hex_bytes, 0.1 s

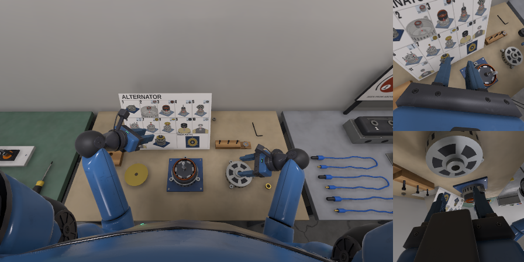R 201 737 285, -66 74 17, -24 1 -97, 62. L -193 589 355, 43 71 56, 80 -1 -60, 34. Base. Camera 848, 0 84 54, 100 0 0

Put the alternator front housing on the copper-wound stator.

8378008427D18067D258080277A7DF7FF80F7FCA49800800800
